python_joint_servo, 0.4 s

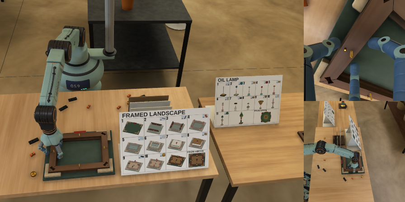R joints 9 56 47 2 70 -102, 649 -96 37, -2 2 -100, -5 100 2, 53, tips 0 -34 146, 29 17 146, -30 18 147. Torso joints 266. Base. Camera 1615 107 1221, -72 18 -67, 17 98 8
arm.servo_j([0.150, 0.976, 0.827, 0.042, 1.216, -1.781])
arm.gripper.move(0.053)
arm.move_thumb(0.000, -0.034, 0.146)
arm.move_index(0.029, 0.017, 0.146)
arm.move_middle(-0.030, 0.018, 0.147)
torso.move(0.266)
base.move(0.000, 0.000, 0.000)

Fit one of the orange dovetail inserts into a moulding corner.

arm.servo_j([0.150, 0.962, 0.823, 0.042, 1.234, -1.781])
arm.move_middle(-0.029, 0.019, 0.147)
